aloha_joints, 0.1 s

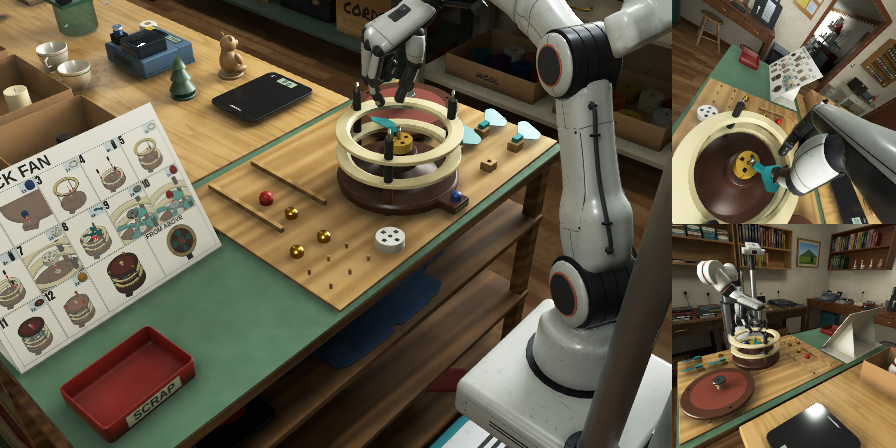R joints 27 19 73 4 112 -132, 601 -114 192, 3 6 -100, 38 92 7, 10, tips 21 44 177, 23 89 178, 8 62 106, -14 56 93, -30 55 85. Torso joints 305. Base. Camera -240 860 883, 56 -54 -62, -71 -70 -3
[0.478, 0.333, 1.266, 0.073, 1.953, -2.299, 0.07, 0.021, 0.044, 0.177, 0.023, 0.089, 0.178, 0.008, 0.062, 0.106, -0.014, 0.056, 0.093, -0.030, 0.055, 0.085, 0.305, 0.000, 0.000, 0.000]

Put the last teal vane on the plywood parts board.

[0.479, 0.319, 1.302, 0.083, 1.931, -2.302, 0.07, 0.021, 0.044, 0.177, 0.023, 0.089, 0.178, 0.008, 0.062, 0.106, -0.014, 0.056, 0.093, -0.030, 0.055, 0.085, 0.305, 0.000, 0.000, 0.000]
